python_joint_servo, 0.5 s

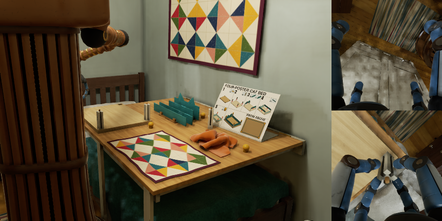R joints 24 88 -111 84 89 -69 40, 738 -82 123, 0 -1 -100, 94 35 0, 46, tips 0 -32 179, 33 0 179, 0 33 179, -33 0 179. L joints -42 47 84 95 -47 -98 43, 664 328 39, 0 0 -100, 0 -100 0, 195, tips 0 110 179, 110 0 179, 0 -110 179, -110 0 179. Torso joints 431. Base. Camera -1393 -290 645, 94 -20 -29, -20 -98 2
right.servo_j([0.425, 1.532, -1.946, 1.462, 1.560, -1.201, 0.691])
right.gripper.move(0.046)
right.move_thumb(0.000, -0.032, 0.179)
right.move_index(0.033, 0.000, 0.179)
right.move_middle(0.000, 0.033, 0.179)
right.move_ring(-0.033, 0.000, 0.179)
left.servo_j([-0.738, 0.828, 1.457, 1.656, -0.827, -1.707, 0.752])
left.gripper.move(0.195)
left.move_thumb(0.000, 0.110, 0.179)
left.move_index(0.110, 0.000, 0.179)
left.move_middle(0.000, -0.110, 0.179)
left.move_ring(-0.110, 0.000, 0.179)
torso.move(0.431)
base.move(0.000, 0.000, 0.000)

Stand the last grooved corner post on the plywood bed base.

right.servo_j([0.470, 1.616, -1.895, 1.542, 1.615, -1.254, 0.710])
right.move_index(0.032, 0.000, 0.179)
right.move_ring(-0.032, 0.000, 0.179)
left.servo_j([-0.739, 0.826, 1.459, 1.655, -0.826, -1.705, 0.753])
torso.move(0.433)
